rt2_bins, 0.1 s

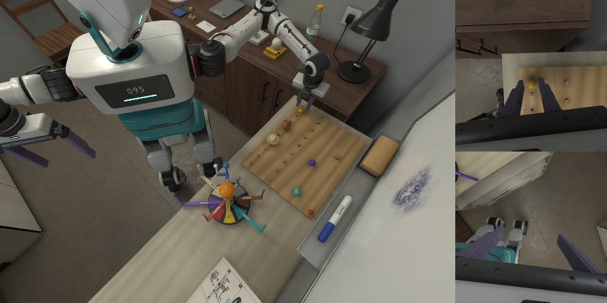R 283 -233 275, 0 0 -100, 0 -100 0, 128. L 90 621 55, -14 14 -98, 73 68 0, 34. Base. Camera 636 200 785, -47 5 -88, 19 98 -5

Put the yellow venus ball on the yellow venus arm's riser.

0 128 128 128 128 128 128 0 127 127 125 128 128 128 187 128 128 128
